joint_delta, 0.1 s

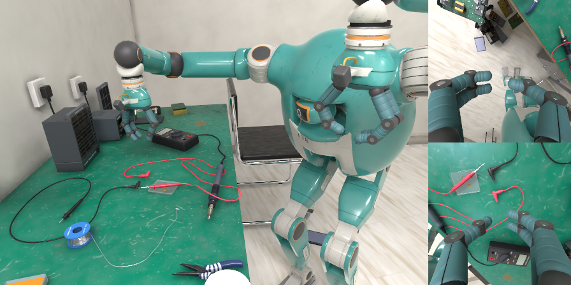R joints 85 82 -36 98 -88 105 -76, 520 -358 123, 0 1 -100, 39 -92 -1, 25, tips 0 -22 146, 12 20 147, -12 20 147. L joints 141 81 -83 111 -63 97 -31, 452 208 243, 1 -2 -100, -5 -100 2, 24, tips 0 22 130, 12 -20 131, -12 -19 130. Torso joints 336. Camera 927 376 451, -63 -66 -41, -71 71 -6

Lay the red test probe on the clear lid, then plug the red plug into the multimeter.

R500467486490474487400501t500500500i500501500m500501500 L499511502498500512489501t500500500i500500500m500500500
